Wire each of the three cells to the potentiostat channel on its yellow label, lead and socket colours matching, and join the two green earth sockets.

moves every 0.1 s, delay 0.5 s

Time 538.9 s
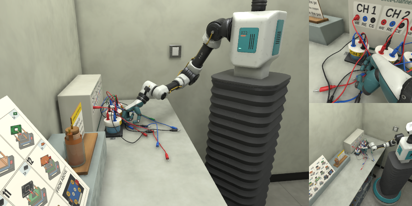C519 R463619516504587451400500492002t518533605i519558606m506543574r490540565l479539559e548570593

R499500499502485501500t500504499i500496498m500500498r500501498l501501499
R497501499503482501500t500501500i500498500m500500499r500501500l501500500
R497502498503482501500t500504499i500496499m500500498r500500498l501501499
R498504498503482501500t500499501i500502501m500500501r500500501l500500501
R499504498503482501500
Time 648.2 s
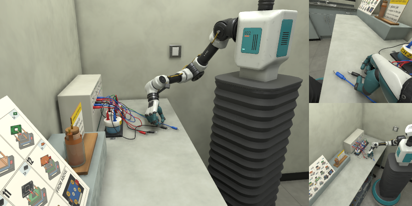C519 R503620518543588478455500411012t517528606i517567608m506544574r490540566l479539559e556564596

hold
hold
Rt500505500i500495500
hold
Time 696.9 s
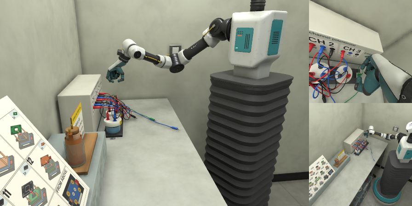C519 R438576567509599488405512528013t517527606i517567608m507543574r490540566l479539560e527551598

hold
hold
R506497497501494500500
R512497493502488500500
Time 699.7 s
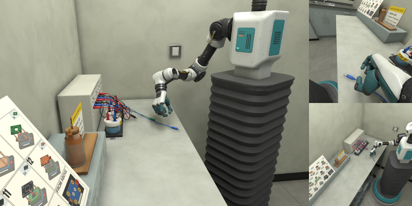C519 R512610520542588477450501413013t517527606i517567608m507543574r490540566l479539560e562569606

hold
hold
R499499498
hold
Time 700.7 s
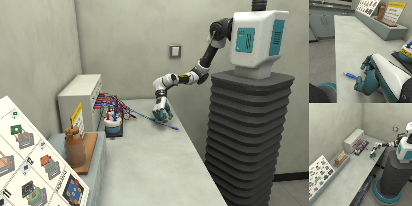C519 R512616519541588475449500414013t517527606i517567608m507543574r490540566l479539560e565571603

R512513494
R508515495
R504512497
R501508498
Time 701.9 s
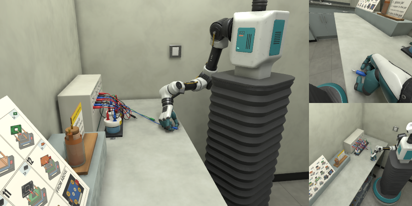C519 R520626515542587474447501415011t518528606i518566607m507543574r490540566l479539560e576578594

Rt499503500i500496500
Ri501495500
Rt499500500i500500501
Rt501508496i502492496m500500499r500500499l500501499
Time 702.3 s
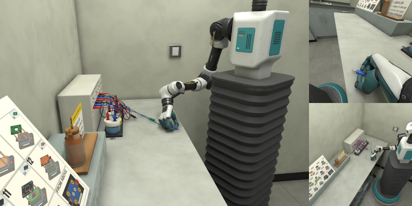C519 R520626515541587474447500415005t518532606i518561607m507543574r490540566l479539560e576578594

Rt502518490i503484489m500500497r500500497l501500497
Rt503524485i505478484
Rm500500497r500500497l501501497
Rm500500497r500500497l501500497
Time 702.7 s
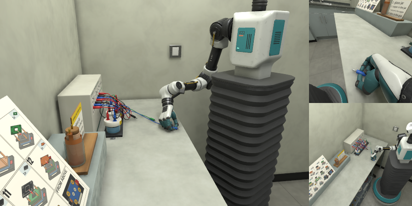C519 R520626515541587474447500415001t518534606i519557608m507543574r490540566l479539560e576577595

Rm500500497r500500497l501500498
Rm500500497r500500497l500500498
hold
R500500499m500500497r500501497l500500498
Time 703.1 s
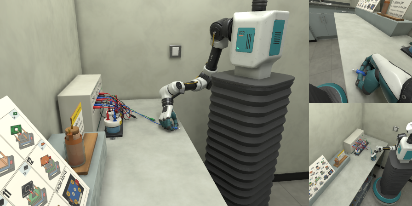C519 R520626515541587474447500415000t518536605i519556607m507543571r490540563l479539557e576578595

R500494499
R500486500501501499500m500500497r500501498l500501498
R499470506504501498500t503520487i505480486m500501498r500501498
R497458515508501496500t502516491i503483490m500501498
R488459525516504494500t502512494i503487493m500501498r499501498l500501498
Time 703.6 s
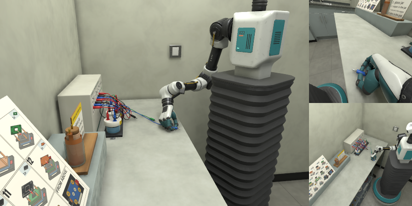C519 R520626515541587474447500415000t518537605i519556607m507543567r490540560l479539554e576578595

R477465532523509493500t502513493i503486492m500501498l500501499
R469470535526513496500t502516490i503484489m500501499r499501499
R466473536525517498500t502518488i504482487r500502500l500501500
R466476535523520500500t503520487i505480486m500500501
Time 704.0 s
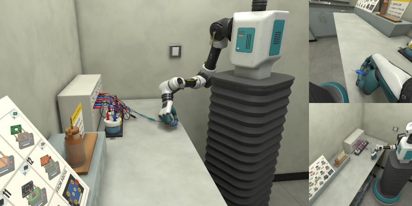C519 R519616518544587479446506416000t518537605i519556607m507544563r490541557l479540552e572574601

R467478534520522501500t503522485i504478484r500501500
R468480532517524502500
R468482529515526503500t503520487i504480486
R468483526513528504500t503516490i504483489
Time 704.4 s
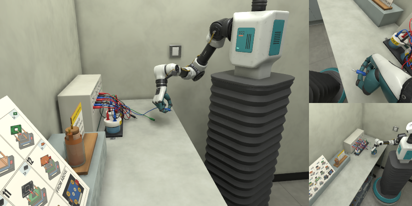C519 R510604532547588498436533431000t518536605i519556608m507545562r490542555l478541551e559567607

R468484523511529505500t503514492i503485491
R469484520508529506500t503517490i504483489
R470484518505529506500t503519488i505481487
R470484515503529507500i504482487
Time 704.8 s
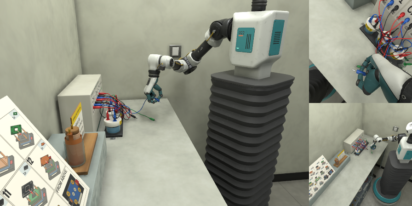C519 R496596547547588506418546466000t517537605i519556607m507545563r490543556l478542550e547557612

R471485512501529507500t502514492i503485491m500500499r500500499
R471487508498529508500t501511494i502488493
R472488506496529508500t501510495i502490494
R472489504495529508500
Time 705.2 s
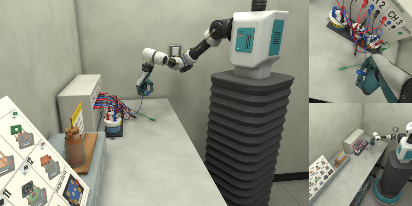C519 R481589557541591497410541514000t518536605i519556607m507545563r490543556l478542550e540552611

R472491503494529508500t502511494i499488493m500500501
R473493501493529507500t503511494r500500501
R473495499491528507500
R473497496490527507500t503514492i502486491
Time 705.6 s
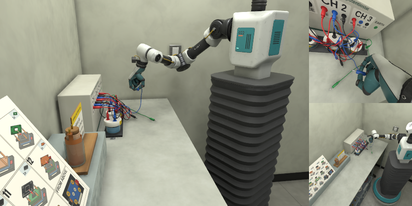C519 R470584561529594483418534546000t517536606i522556608m507545562r490543555l478542550e537552609

R473499495489527507500t503516490i502484489
R473501494488528507500t503519489i503482488
R472503495488527507500t504521487i504481486
R471507497489527507500t504523485i504479484
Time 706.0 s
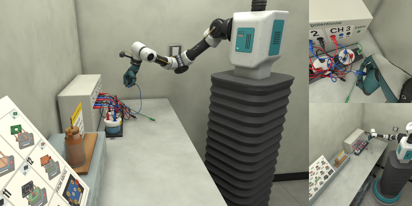C519 R457581561509594466440532573000t517536606i520556608m507545562r490543555l478542550e533554603

R470510499490525507500
R470514498494516505500
R472516497
R480512497
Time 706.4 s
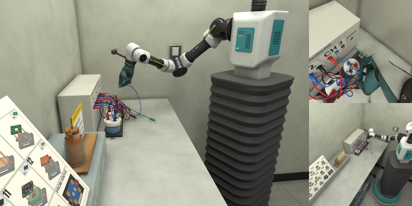C519 R444581559483586452468541585000t517536606i519556607m507545563r490543556l478542550e530557595

R490506498
R497501499t504521486i504480485
Rt503517490i503484489m500500499r500501499
Rt503513493i502487492m500501498r500501498l500501499
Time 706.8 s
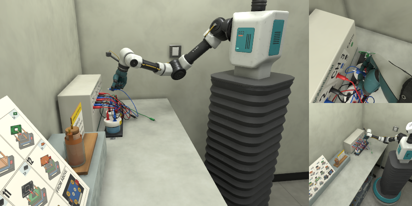C519 R429588558463578450490550586000t517536606i519556607m507545563r490543556l478542550e526559580

Rt503510495i502490494m500500499l500500499
Rr499500500
Rm500500501l501499501
hold
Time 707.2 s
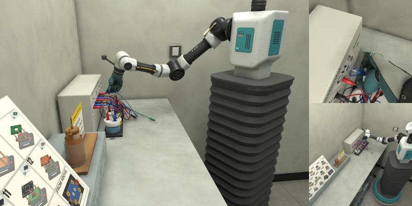C519 R426590558463579450489549586000t517536606i519556607m507545562r490543556l478542550e524558577

hold
R502498500
R503497501
hold
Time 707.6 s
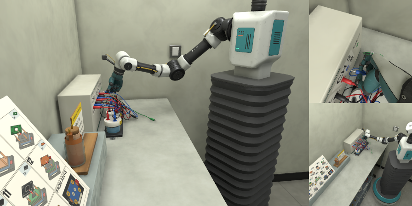C519 R426590558463579450489549586000t518536606i523556608m507545561r490544555l477542550e524558577

hold
hold
R501497499500502495500
R501497499500504490500
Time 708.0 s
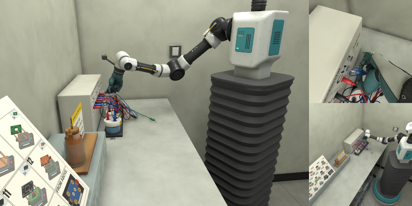C519 R426590558463579450489549586000t518536606i523556608m507546562r489544555l478542550e524558577

R501496498500505488500
R501496498500505488500
R501496499501504488500t503511494i498489493
R502496499501504489500
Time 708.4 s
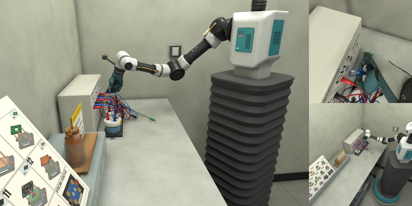C519 R426590558463579451490549586000t518536606i523556608m507546562r489544555l478542550e524558578

R502496499500504491500
R502496499500503494500
R502497500501501497500
hold
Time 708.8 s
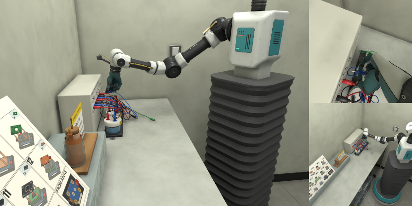C519 R426589558474584452504550586000t518536606i523556608m507546562r489544555l478542550e518553570

hold
hold
R500498499499498502500t504511494
R498498499499495504500
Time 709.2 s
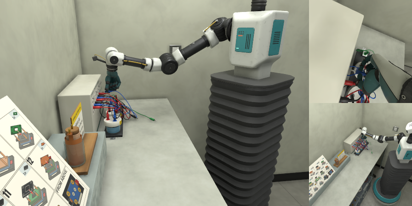C519 R426589558482587454514548586000t518536606i522556608m507546562r489544555l478542550e513546563

R497498500500495504500
R497498499500496504500
R497498499
R497498499
R497498499
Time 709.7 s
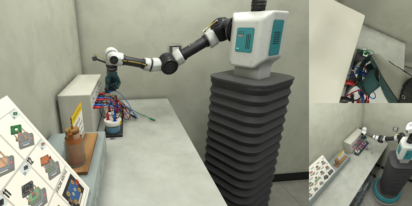C519 R426589557482587453511549586000t519535606i522556608m507546562r489544555l478542550e513546563

R498498499
R498498500
R498497500t503513493r500499500
R498497499t503515492i500486491m500499501
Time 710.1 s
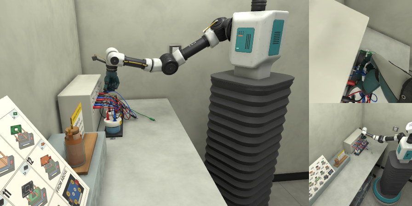C519 R424589557480586452505549587000t520535606i522556608m507546562r489544555l478542550e513547564

Rt504517490i501484489
Rt504519488i502482487
Rt505522486i504482487
Rt505524484i505480486
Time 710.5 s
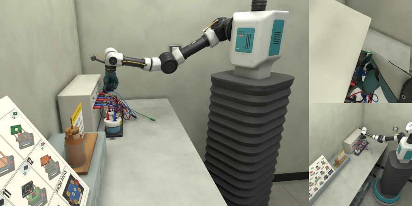C519 R423589557481586453505549587000t519535606i522556608m507546562r489544555l478542550e512545562

hold
R501499501
R502499501
R502499500
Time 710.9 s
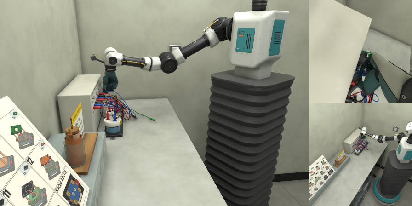C519 R422589557480586452505549587000t519536606i519555607m507545563r489543556l478542551e512545562

R502499499
R502500499
R501500499t502522485i505479484
R500500499
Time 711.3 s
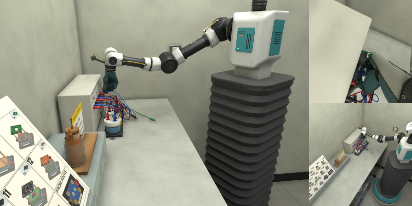C519 R423589557480586453505549587000t520537606i519556608m507545563r489543556l478542551e512545562

R499498499t502518488i504482487m500501499r500501500
Rt502518489i504483488
Rt502520487i505481486
Rt502522486i505479484
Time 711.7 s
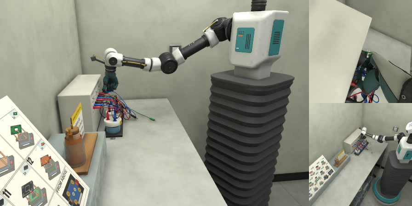C519 R423590557480586453505549587000t521537605i519556608m507545563r489543556l478542551e512546562

hold
hold
R501498499
R503498499
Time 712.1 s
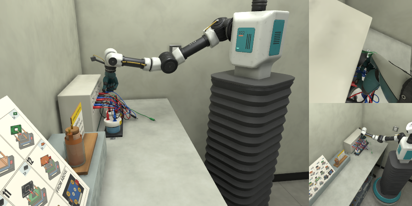C519 R422590557480586453505549587000t521537605i519556608m507546562r490544556l478542551e512545562

R503497500
R502495500t502520487i505480485
R502494500t501516490i504484488r500500499
R501493500t500512494i503487492m500500499r500501498l500501499
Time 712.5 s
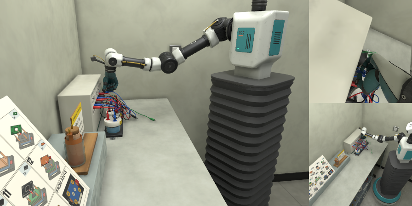C519 R422590557480586453505549587000t521537605i519556608m507546562r490544556l478542551e512545562

R501494500t500509495i502490493r500500499
R501495500
R500496500m500500501l501500501
R499497500t500510495r500500501
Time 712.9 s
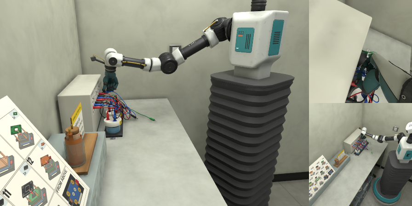C519 R423589557480586452505549587000t521537605i519556608m507546562r490544556l478542551e512546562

Rt500511495i502488493
Rt501513493i503486491
Rt501515492i502483488l500499500
Rt503518490i500481485
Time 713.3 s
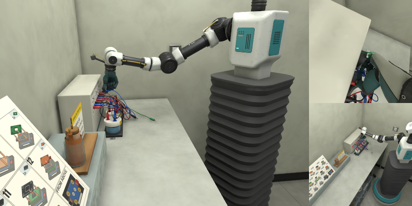C519 R422588557480586452505549587000t520536606i519556608m507546561r490544555l478543550e512545562

Rt504520487i503480484
Rt505522486i504478483
hold
hold
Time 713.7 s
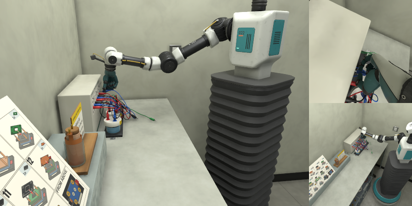C519 R422588558480586452505549587000t518536606i521557608m507546562r490544556l478542551e512544562

Ri505479483
R502498500
R502499500
R502500500
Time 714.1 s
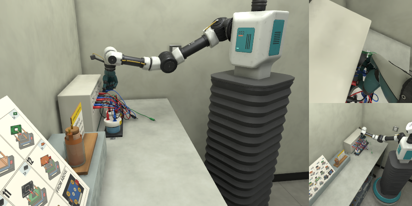C519 R422588557480586452505549587000t517536605i519556608m507546562r490544556l478542551e512544562

R502501499t505520487i505481485
R502501499t505522486i505479484
R501500500t504520488i504481486
Rt503518490i504483488
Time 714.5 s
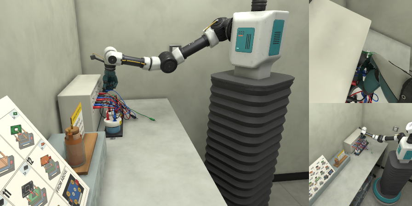C519 R422587557480586452505549587000t517536606i519556607m507546562r490544556l478542551e512544562

Rt504520488i505481486
Rt504522486i505479484
R501498499
hold
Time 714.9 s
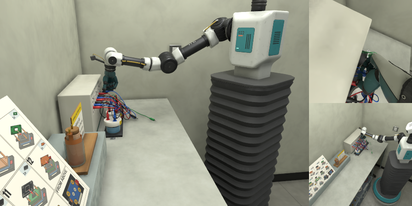C519 R422589557480586452505549587000t518536606i519556607m507546562r490544556l478542551e512545562

hold
R504498500
R508498500
R510498501499501501500t504520487i505480485
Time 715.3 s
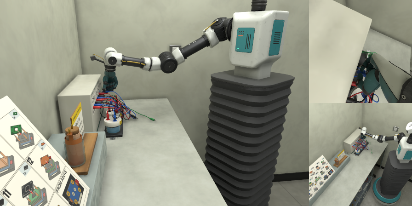C519 R422589557480586452505549587000t518537606i519556607m507546562r490544556l478542551e512545562

R510498501499502503500t504516491i504484489m500500499r500500499l500501500
R510498501500502504500t503512494i503487492r500500498l500501499
R509498501500502504500t502509496i502490494r500500499
R506498500499502504500l501500500
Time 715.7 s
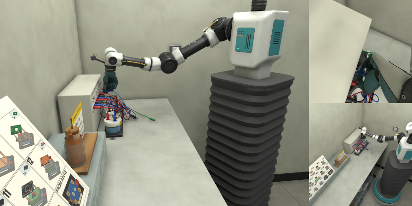C519 R423589557480586452505549587000t518537606i519556607m507546562r490544556l478542551e513546563

R504499500499502504500i502490493m500500501
R503499500499502503500
hold
hold
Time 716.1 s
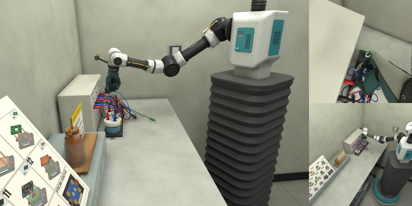C519 R426589558475584453505550586000t519536606i519556608m507546561r490544555l477542550e517552568

R499497499501498498500
R498497499501497496500
R497497499501497495500
R497497499501497495500
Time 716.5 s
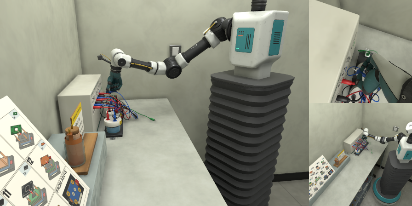C519 R427589558470583452506551586000t519536606i519556607m507546562r490544555l478542550e519554571

R497497499500497496500
R498497499500498497500
R498497500
R498497499
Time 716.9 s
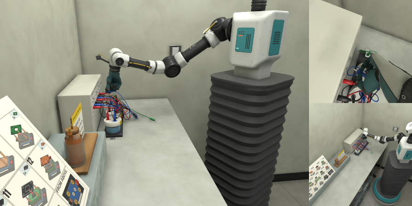C519 R426589558476584452505550586000t519536606i519556607m507546562r490544555l478542550e516551568

R498498499
R498498499
R498498500
R498498500
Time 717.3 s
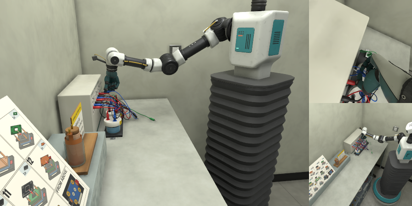C519 R424588557481586452505550586000t519536606i519556607m507546562r490544555l478542550e514547565

hold
R500497499t501511494i502488492r500500501
Rt501514493i503486491m500499500
R500498499t502516491i503484488
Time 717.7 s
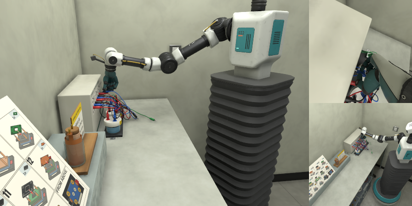C519 R422589557481586452505550587000t519536606i519556607m507546562r490544555l478542550e512545562

Rt503518489i502482486l500500501
Rt504520488i504480485
Rt505522486i505479484
Ri505479483
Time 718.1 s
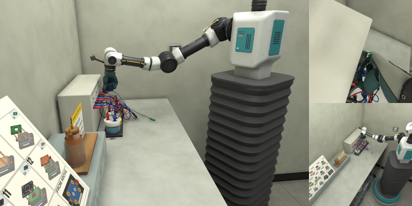C519 R422589557481586452505550587000t518536606i521556608m507546562r490544555l478542550e511544562

R502498500
R503498500
R503499500
R503500500t503518489i504482486r500500499l501500499
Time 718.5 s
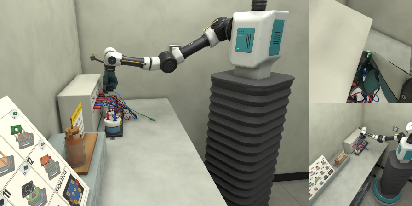C519 R422589557481586452505550587000t517536606i519556607m507545562r490544556l478542551e511544562

R503500499t502514492i503485490m500501499r500500498l500500499
R502500499t502509495i502489493
R501499499t502509496r500500499
R500498499
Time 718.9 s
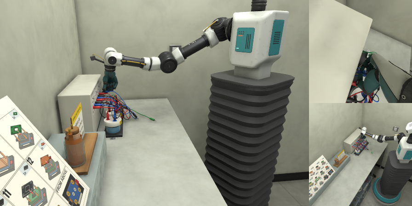C519 R422589557481586452505550587000t518537605i519556607m507545562r490544556l478542551e512545562

R499497499t503512494i500487491m500499501r500500501l501500501
Rt503510495i499489493
hold
Rt504513493i503488492
